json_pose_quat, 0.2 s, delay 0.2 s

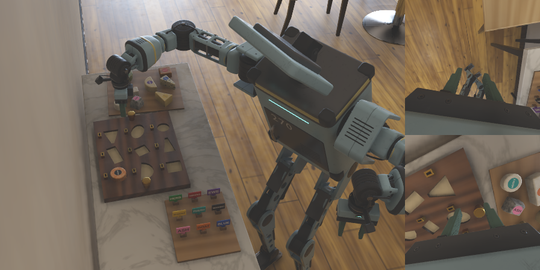R 401 -610 91, 0 0 -100, -64 -77 0, 51. L 328 392 182, 0 0 -100, 59 -80 0, 48. Base. Camera 1306 750 1441, -52 -52 -68, -72 70 1
{"right": {"position": [0.401, -0.610, 0.091], "rotation": [0.001, 0.940, -0.341, 0.002], "gripper": 0.051}, "left": {"position": [0.328, 0.392, 0.182], "rotation": [0.001, -0.950, -0.312, 0.000], "gripper": 0.048}, "base": [0.000, 0.000, 0.000]}

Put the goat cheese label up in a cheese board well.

{"right": {"position": [0.320, -0.700, 0.091], "rotation": [0.000, 0.967, -0.256, -0.001], "gripper": 0.048}}
